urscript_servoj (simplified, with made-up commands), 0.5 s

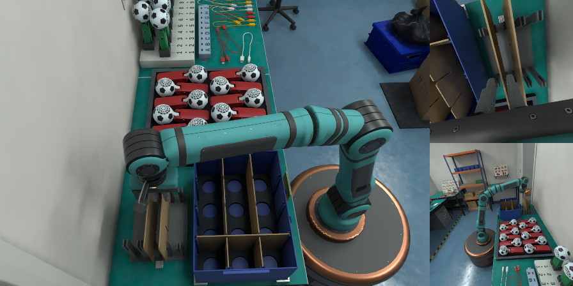R joints -17 13 71 0 96 103, 757 211 241, 0 0 -100, 100 7 0, 20. Base. Camera 596 547 1014, 2 -55 -83, -100 -4 0
servoj([-0.2950, 0.2356, 1.2329, -0.0011, 1.6680, 1.7957])
rq_move(209)
set_base([0.000, 0.000, 0.0000])

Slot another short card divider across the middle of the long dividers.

servoj([-0.2957, 0.2263, 1.3170, -0.0011, 1.5940, 1.7961])
